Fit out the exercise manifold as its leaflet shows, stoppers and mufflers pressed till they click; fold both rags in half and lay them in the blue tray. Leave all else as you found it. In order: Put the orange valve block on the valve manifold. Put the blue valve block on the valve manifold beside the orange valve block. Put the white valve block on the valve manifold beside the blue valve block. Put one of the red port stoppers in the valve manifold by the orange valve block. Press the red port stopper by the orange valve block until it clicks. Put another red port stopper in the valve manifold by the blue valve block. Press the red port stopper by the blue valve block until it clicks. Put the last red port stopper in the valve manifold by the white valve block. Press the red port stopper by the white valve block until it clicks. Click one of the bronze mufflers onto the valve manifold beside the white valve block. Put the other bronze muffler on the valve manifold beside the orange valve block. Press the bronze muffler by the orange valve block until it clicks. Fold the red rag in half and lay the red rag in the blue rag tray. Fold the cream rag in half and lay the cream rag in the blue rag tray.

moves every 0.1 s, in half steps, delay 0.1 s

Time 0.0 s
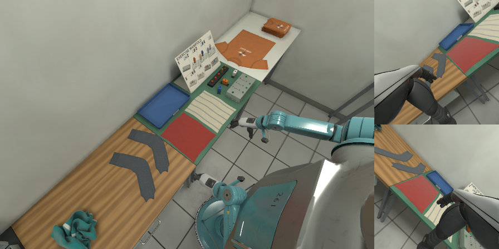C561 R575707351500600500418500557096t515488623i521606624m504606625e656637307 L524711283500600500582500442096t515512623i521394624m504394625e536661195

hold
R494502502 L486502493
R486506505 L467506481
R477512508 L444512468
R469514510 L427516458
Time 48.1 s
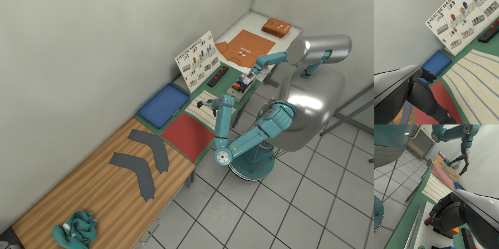C561 R607747459493600495420491441003t515540624i524557625m506559626e694708506 L533727399500600500578500438096t515512623i521394624m504394625e547708317

R502522502t500466501i500512500m500511500
R506506504t500465501
R502470502t500486500
R494434506t500508500i500501500
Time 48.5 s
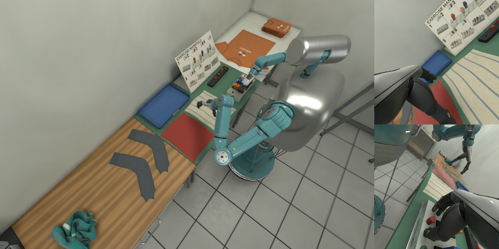C561 R607749459494600495420492441049t516509624i524572625m506573625e694709506 L533727399500600500578500438096t515512623i521394624m504394625e547708317

R481416515t500515500
R459426535500506500500
R434456555500514500500t500507500
R419482566500520500500
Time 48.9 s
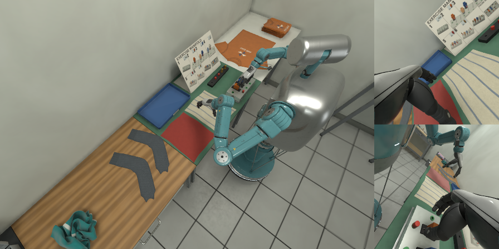C561 R603734463494600495419492442041t515517624i524573625m506573625e688704509 L533727399500600500578500438096t515512623i521394624m504394625e547708317

R414494572500520500500e444498502
R414500574500518502500e444496500
R414502574502518502500
R414502572502518500500
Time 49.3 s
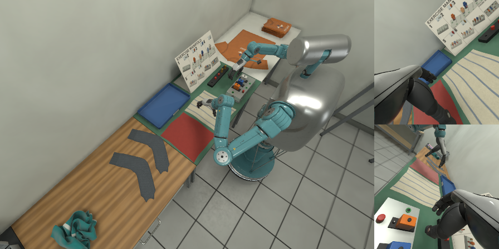C561 R585731478493600495412492454038t515520624i524573625m506573625e676704510 L533727399500600500578500438096t515512623i521394624m504394625e547708317

R412500574502518500500
R414510572502518502500
R421526566502520502500
R440550552502520500500
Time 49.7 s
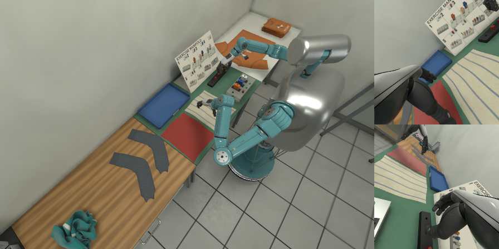C561 R567731493493600496407492465038t515521624i524573625m506573625e661703508 L533727399500600500578500438096t515512623i521394624m504394625e547708317

R468574528502518500500
R489580509502514502500
R500562502502510502500
R500536500502506502500
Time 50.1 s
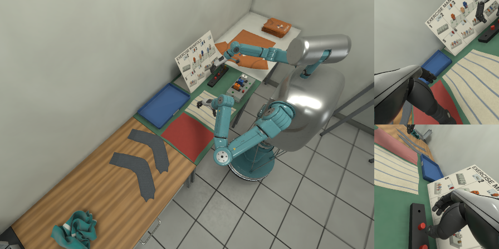C561 R559745500493600497403492477038t515521624i524573625m506573625e656707504 L533727399500600500578500438096t515512623i521394624m504394625e547708317

R500516500
hold
hold
hold
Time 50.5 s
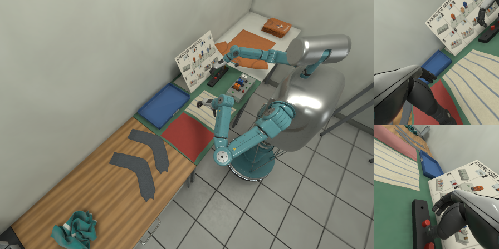C561 R559749501492600498402492480038t515521624i524573625m506573625e657709503 L533727399500600500578500438096t515512623i521394624m504394625e547708317

hold
R500510500t500505500i500495500m500494500
R502520500500500498500t500511500i500489500m500489500
R502526498t500511500i500488500m500488500
R500526500t500508500m500495500
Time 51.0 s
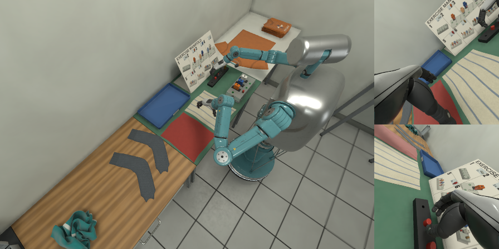C561 R559751501492600498402492480029t515525625i524569625m506568625e657710503 L533727399500600500578500438096t515512623i521394624m504394625e547708317

R500522500t500510497i499496499m500495498
R500516500t499500500i500498500m500498500
Rt500501500m500499500
R500504500t501514496i499493498m500494498
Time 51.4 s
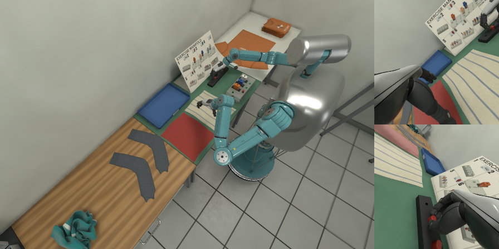C561 R559756501493600498402492480011t515535623i523560625m506561625e657711502 L533727399500600500578500438096t515512623i521394624m504394625e547708317

R500502500t503529487i497485494m499486493
Rt504531485i497484493m499485492
Rt503526489i498486495m499487494
R500498500t503522490i498487495
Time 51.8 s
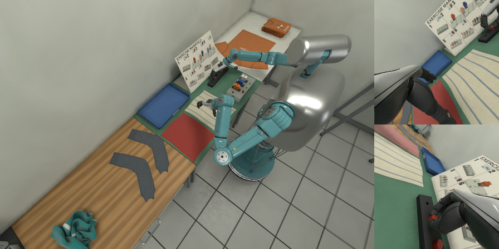C561 R559756501493600498402493480006t515538623i523559625m506559624e657712501 L533727399500600500578500438096t515512623i521394624m504394625e547708317

R500478500t502520492i498488496m500489496
R500454500t502517493i498491496m500491496
R500428500500496500500t501514495i498492497m500493497
R502412498500490500500t501511496i498494498m500494497e494460524
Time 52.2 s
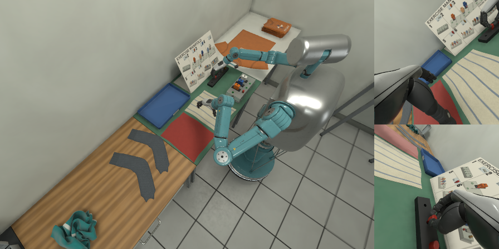C561 R559751501493600498402492480006t516537623i524558625m506559625e657710502 L533727399500600500578500438096t515512623i521394624m504394625e547708317

R521414488500486500500t500510497
R546426475500484500500t500509497i499494498
R569452465500480500500i499494498m500495498
R584478456500480500500i499495498
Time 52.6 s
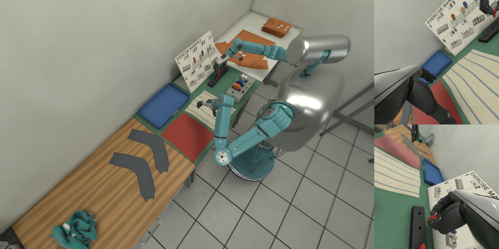C561 R564734498492600498405492471008t515536624i523558625m506559624e660703508 L533727399500600500578500438096t515512623i521394624m504394625e547708317

R590496453498482498500
R592500451498482498500
R594502451498482498500t501511496i499494498
R594502451498484500500m500494497
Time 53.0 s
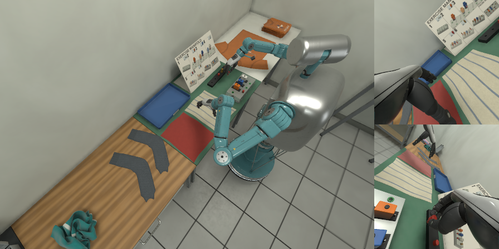C561 R582731488493600498409492458008t515536624i523558625m506559625e675703511 L533727399500600500578500438096t515512623i521394624m504394625e547708317

R592502451498484500500t501512496
R592502451498484498500
R590506451498482498500t500513496i499493498
R586516454500482498500m500493497
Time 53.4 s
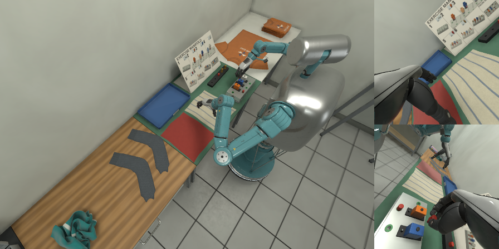C561 R602731478493600497415492448007t515536623i524558625m506559624e692700511 L533727399500600500578500438096t515512623i521394624m504394625e547708317

R565538467500488500500
R540556479t501512496i498494498m500494498
R517554489t501511496i498495498
R504538498498500498500t500510496m500495498
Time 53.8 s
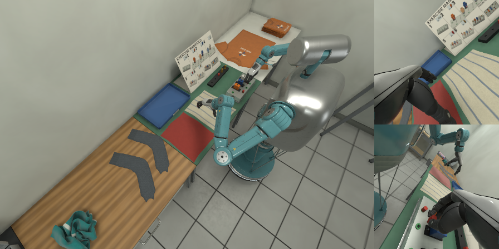C561 R616738470493600496420492441007t515536624i524558625m506559625e705696509 L533727399500600500578500438096t515512623i521394624m504394625e547708317

R500520500t500509497i499496499
hold
Rt501510497
Ri499495498
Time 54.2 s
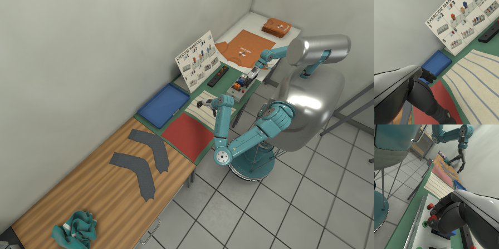C561 R616744470494600495420493441008t515536624i524558625m506559625e706698508 L533727399500600500578500438096t515512623i521394624m504394625e547708317

hold
hold
R502510500
R502518502
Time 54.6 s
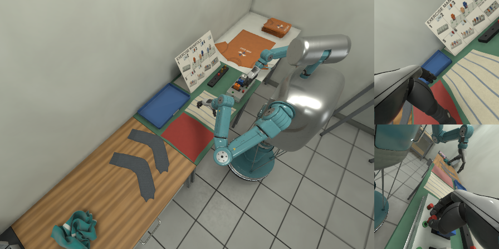C561 R616743470494600495420493441008t515536624i524558625m506559625e706698508 L533727399500600500578500438096t515512623i521394624m504394625e547708317

R502520502
R500516500
hold
hold
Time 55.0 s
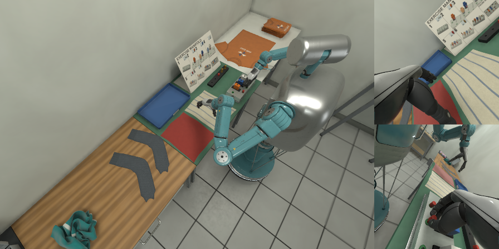C561 R617747470494600496420493441008t515536624i524558625m506559625e706699507 L533727399500600500578500438096t515512623i521394624m504394625e547708317

hold
R500506500t500505498i500498499m500497499
R500510500t501500500i500499500m500499500
R500510500t500499500i500501500m500501500
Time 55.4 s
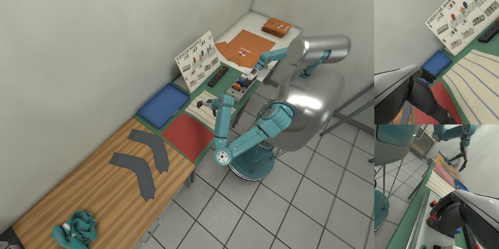C561 R617748470494600495420493441008t515535624i524558625m506559625e706699507 L533727399500600500578500438096t515512623i521394624m504394625e547708317

R500506500t500499500i500502500m500502500
Rt500498500i500503500m500503500
R500498500t500498500i500503500m500503500
R500492500t500494500i500505500m500505500
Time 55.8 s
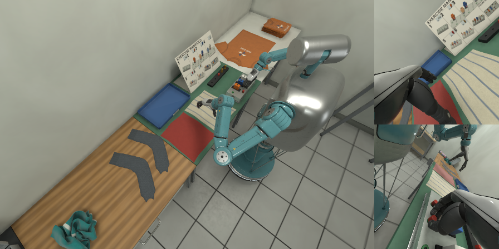C561 R617749470494600495420493441013t515533624i524561625m506561625e706700507 L533727399500600500578500438096t515512623i521394624m504394625e547708317

R498486500t500495500i500505500
R498484500m500503500
R498486500
R500492500
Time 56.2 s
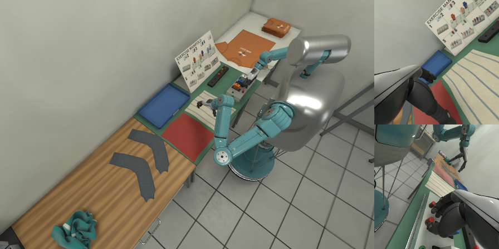C561 R616746470494600496420493441023t515528624i524566625m506566625e706699507 L533727399500600500578500438096t515512623i521394624m504394625e547708317

R500496500
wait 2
Rt500502500i500498500m500498500
Rt500504500i500496500m500496500
Rm500496500
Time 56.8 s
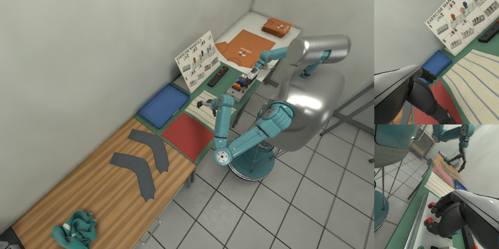C561 R616746470494600495420493441023t515528624i524566625m506566625e706699508 L533727399500600500578500438096t515512623i521394624m504394625e547708317

Rt500503500i500496500m500496500
Rt500503500i500496500m500496500
Ri500496500m500496500
Rt500503500i500496500m500496500
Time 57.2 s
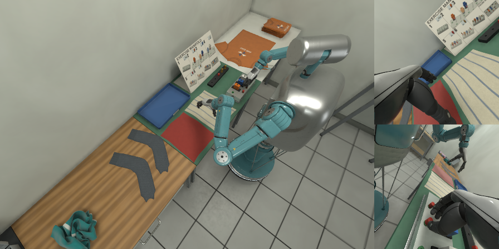C561 R616746470494600495420493441014t515532624i524561625m506561625e706699508 L533727399500600500578500438096t515512623i521394624m504394625e547708317

Rt500503500i500497500m500497500
hold
Ri500501500m500501500
Rt500505499i499497499m500497499
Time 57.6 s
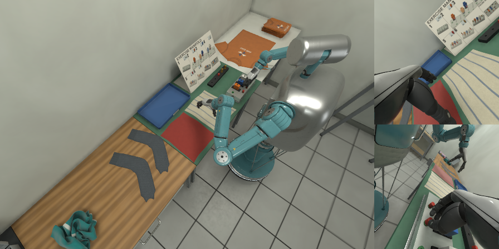C561 R616746470494600495420493441006t515536624i524557625m506556625e706699508 L533727399500600500578500438096t515512623i521394624m504394625e547708317

Rt500500501i500499500m500499500
Rt500503499m500498499
Rt501510497i499495499m500495498
Rt500500501i500500501m500501500
R500502500t499498501m500502501
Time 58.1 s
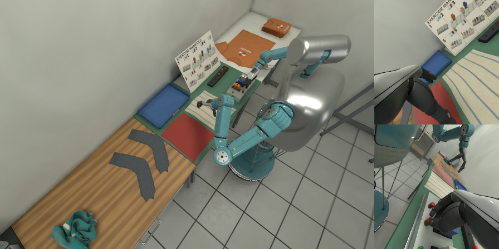C561 R616746470494600495420493441000t516540623i524555625m506554624e706699508 L533727399500600500578500438096t515512623i521394624m504394625e547708317

Ri500502501
R500504500i500501500
R500506500t500499500
R500512500
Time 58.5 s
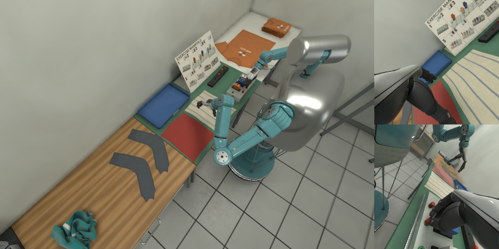C561 R616746470494600496420493441003t515538624i524556626m506556625e706699508 L533727399500600500578500438096t515512623i521394624m504394625e547708317

R500516500
R500522500
R500526500t500499501
hold
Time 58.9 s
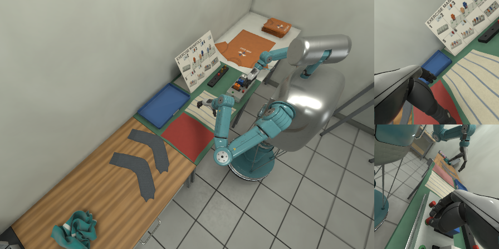C561 R616747470494600496420492441003t515538624i524556626m506556625e706699507 L533727399500600500578500438096t515512623i521394624m504394625e547708317

R500524500
hold
Rt501499501i500500499
Rt501495501i500503499m500504500
R500522498t501488501i500510499m500510500
R498520498t501480501i500517499m500517500
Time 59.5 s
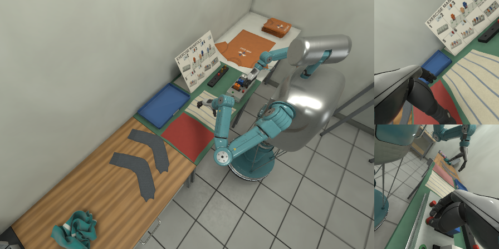C561 R617748471494600496420492441004t515538624i524557625m506557625e706699507 L533727399500600500578500438096t515512623i521394624m504394625e547708317

R498516498t501475501i500517500
R500494500t500488500i500509501e500490504
R502468500t499498499i500502501
R498446502t499504499
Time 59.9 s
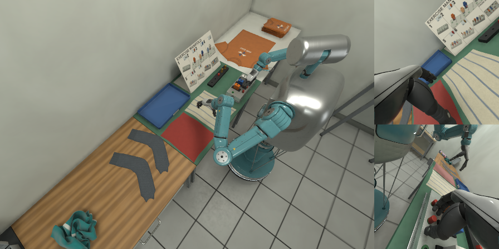C561 R616749470494600495420493441043t516516625i524575625m506573625e706700507 L533727399500600500578500438096t515512623i521394624m504394625e547708317

R485426511
R470418526500502500500t500502500
R447440544500510500500
R425470561500518500500
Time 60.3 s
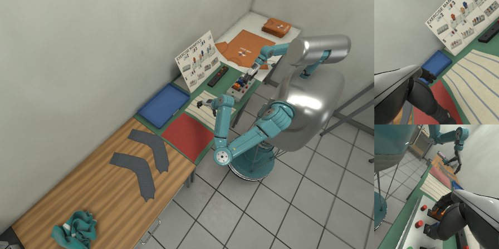C561 R613735473494600496419493441039t515520624i524573625m506574625e703696510 L533727399500600500578500438096t515512623i521394624m504394625e547708317

R414490570500520500500
R412498572500518502500
R410500571500518502500
R410500571502518500500
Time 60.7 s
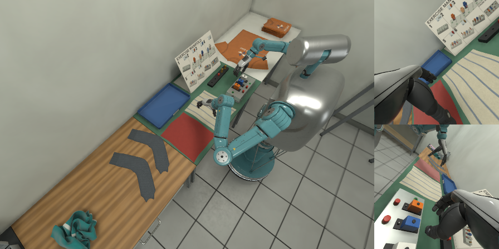C561 R596731487494600496412492452039t515520624i524573625m506574625e688700511 L533727399500600500578500438096t515512623i521394624m504394625e547708317

R412502572502518500500
R412504570502518502500
R417518568502520502500
R427536561502520502500
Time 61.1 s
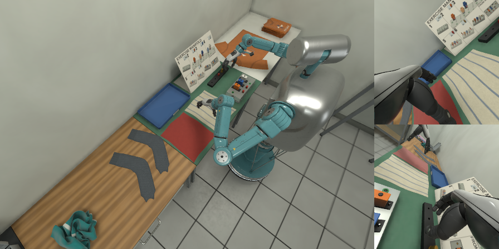C561 R577731502493600496407492464039t515520624i524573625m506574625e671702511 L533727399500600500578500438096t515512623i521394624m504394625e547708317

R453564539502518500500
R479582516504516500500e495524486
R496574506504512502500
R502550502502508502500
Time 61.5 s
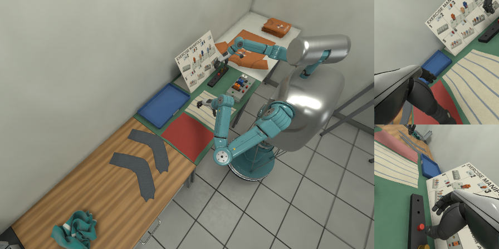C561 R567743510493600498403492476039t515520624i524573625m506574625e663705508 L533727399500600500578500438096t515512623i521394624m504394625e547708317

R500524500
R500508500500502500500
R500502500
hold
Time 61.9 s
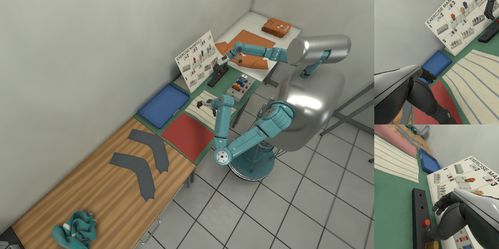C561 R567749511492600498402492480039t515520624i524573625m506574625e664707506 L533727399500600500578500438096t515512623i521394624m504394625e547708317

hold
hold
R500508500t500505500i500495500m500495500
R502518500t500510500i500489500m500489500
R502526498t500511500i500488500m500489500
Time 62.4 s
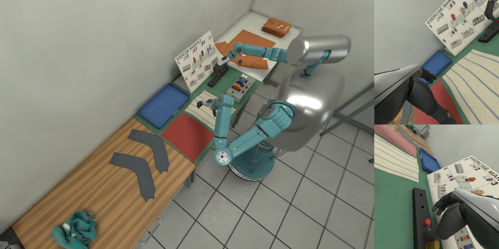C561 R567750511492600498402492480034t515522624i524571625m506571625e664708506 L533727399500600500578500438096t515512623i521394624m504394625e547708317

R500528498t500511500i500489500m500489500
R500524500t500503500i500494500m500495500
R500516500t500503500m500496500
Rt500503499i499497499m500498499
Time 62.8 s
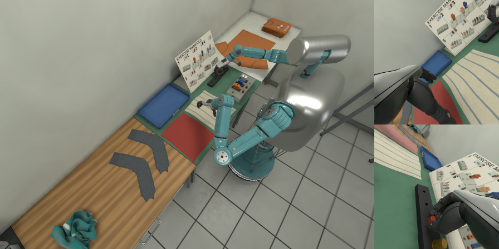C561 R567755510492600498402492480012t515532624i524559626m506560625e664710505 L533727399500600500578500438096t515512623i521394624m504394625e547708317

Rt501513496i499493498m500494498
Rt502519493i498490496m499491496
Rt502517494i499492497m499492496
Rt501515495i498492497m499492497
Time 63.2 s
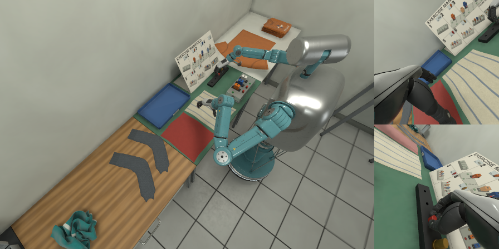C561 R567756510492600498402492480007t515535623i524557625m506558625e664710505 L533727399500600500578500438096t515512623i521394624m504394625e547708317

R500498500t501514495m500493497
R500478500t501513496i498493498
R500454500t501512496i499494498m500494497
R500428500502494500500
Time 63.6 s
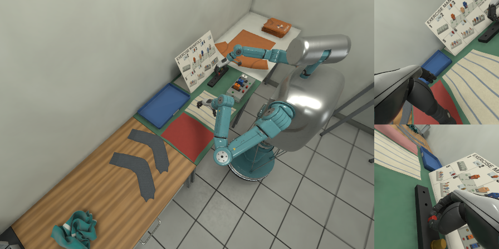C561 R567753510492600498402492480007t515535624i523556625m506558625e664710505 L533727399500600500578500438096t515512623i521394624m504394625e547708317

R504412498500488500500t501511497i499495498m500495498
R523412490500486500500t500510497
R548426478500484498500t500509497m500496498
R571454465500482498500t500508498i499496499
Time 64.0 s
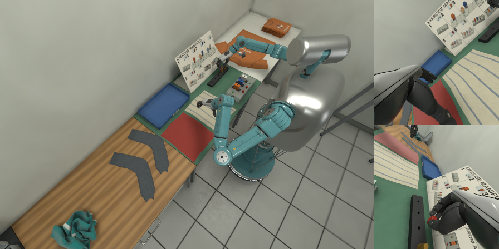C561 R570736509492600499404492472008t515535624i524556625m506558625e665703509 L533727399500600500578500438096t515512623i521394624m504394625e547708317

R586480456498480500500
R592496453498480500500
R594500453498482500500m500496499e588484505
R594502453498484498500t500507498i499497499m500497499
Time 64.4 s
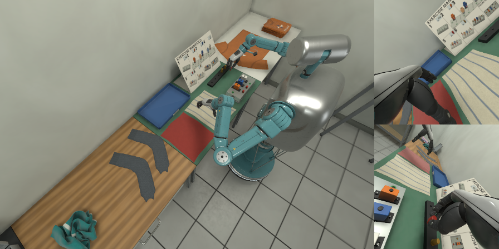C561 R588731500492600498409492459008t515534624i524557625m506558625e680701512 L533727399500600500578500438096t515512623i521394624m504394625e547708317

R594502453498484498500t500506498
R594502453498484500500t500505498i500498499m500497499
R594504453498484500500t500504499m500498499
R592508453498482498500
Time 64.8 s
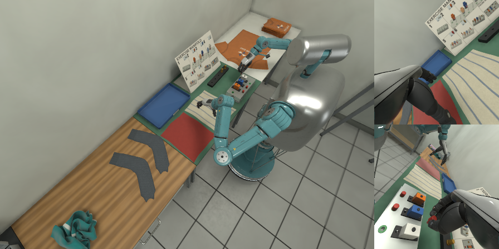C561 R608731490492600497414492449009t515534624i524557625m506558625e699696511 L533727399500600500578500438096t515512623i521394624m504394625e547708317

R588516457498482498500t501506498i499497499m500497498
R565538467498488500500t501508498m500496498
R540556481i499496499
R519554491t501509497m500495498
